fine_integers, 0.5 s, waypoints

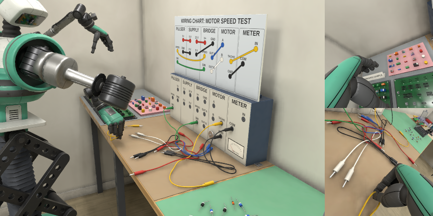R 316 -263 31, 11 2 -99, 9 -100 -1, 0, tips 14 41 125, 17 50 125, 6 45 63, -10 43 56, -22 42 51. L 512 113 353, 0 0 -100, -100 0 0, 96, tips 15 12 123, 21 -106 124, 4 -106 125, -13 -107 122, -28 -104 102. Base. Camera -320 -1164 510, 67 67 -31, 70 -71 -1
31642,-26281,3114,-31205,-1414,-1660,0,1417,4102,12486,1674,5034,12532,646,4483,6294,-981,4261,5588,-2211,4191,5086,51191,11295,35309,22204,-22210,63,9600,1509,1198,12309,2107,-10569,12422,399,-10624,12529,-1252,-10687,12156,-2814,-10441,10220,0,0,0

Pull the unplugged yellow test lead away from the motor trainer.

33071,-33058,4851,-31351,-1416,-583,8,1662,5974,11752,1966,3280,11759,647,4411,6344,-989,4278,5569,-2174,4180,5107,51189,11284,35319,22207,-22212,66,9600,1509,1198,12309,2107,-10569,12422,399,-10624,12529,-1252,-10686,12156,-2814,-10440,10220,5,-2,1
